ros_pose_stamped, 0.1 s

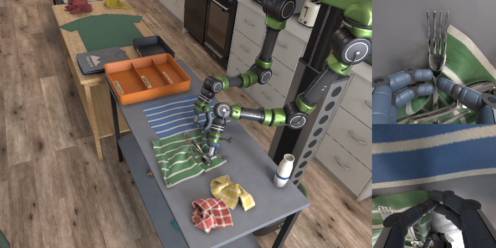R 508 -97 25, 0 34 -94, -100 8 3, 0, tips 0 -3 142, 12 3 144, -12 5 144. L 544 75 6, 0 0 -100, 70 71 0, 3, tips 0 12 129, 12 -10 131, -12 -6 131. Base. Camera 1150 924 1083, -35 -67 -65, -90 42 5
right_pose: {position: {x: 0.5077, y: -0.0972, z: 0.0251}, orientation: {x: -0.667, y: 0.724, z: 0.127, w: 0.118}}
right_gripper: {position: 0.0000}
right_thumb: {thumb_x: 0.0000, thumb_y: -0.0034, thumb_z: 0.1420}
right_index: {index_x: 0.0115, index_y: 0.0029, index_z: 0.1444}
right_middle: {middle_x: -0.0115, middle_y: 0.0050, middle_z: 0.1441}
left_pose: {position: {x: 0.5444, y: 0.0749, z: 0.0056}, orientation: {x: -0.379, y: -0.926, z: -0.002, w: 0.000}}
left_gripper: {position: 0.0033}
left_thumb: {thumb_x: 0.0000, thumb_y: 0.0121, thumb_z: 0.1292}
left_index: {index_x: 0.0115, index_y: -0.0105, index_z: 0.1306}
left_middle: {middle_x: -0.0115, middle_y: -0.0061, middle_z: 0.1306}
base: {forward: 0.0000, left: 0.0000, turn_left: 0.000}

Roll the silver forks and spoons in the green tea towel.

right_pose: {position: {x: 0.5075, y: -0.0971, z: 0.0252}, orientation: {x: -0.668, y: 0.724, z: 0.127, w: 0.118}}
right_thumb: {thumb_x: 0.0000, thumb_y: 0.0140, thumb_z: 0.1314}
right_index: {index_x: 0.0115, index_y: -0.0115, index_z: 0.1366}
right_middle: {middle_x: -0.0115, middle_y: -0.0095, middle_z: 0.1366}
left_pose: {position: {x: 0.5372, y: 0.0822, z: 0.0060}, orientation: {x: -0.379, y: -0.926, z: -0.002, w: 0.000}}
left_gripper: {position: 0.0000}
left_thumb: {thumb_x: 0.0000, thumb_y: 0.0084, thumb_z: 0.1274}
left_index: {index_x: 0.0115, index_y: -0.0076, index_z: 0.1295}
left_middle: {middle_x: -0.0115, middle_y: -0.0032, middle_z: 0.1291}
